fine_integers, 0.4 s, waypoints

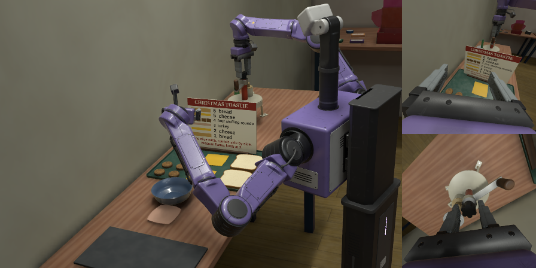R 576 -218 232, 0 0 -100, 13 99 0, 42. L 429 304 265, 60 -75 -27, -80 -59 -13, 94. Base. Camera -663 1327 844, 64 -65 -41, -73 -67 -9
57584,-21777,23177,2058,31340,11,4246,42859,30356,26518,19075,-10821,15487,9400,0,0,0

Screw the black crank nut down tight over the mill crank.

57619,-21812,23163,-10948,29449,29,4246,42856,30364,26509,19076,-10822,15488,9400,1,0,-1
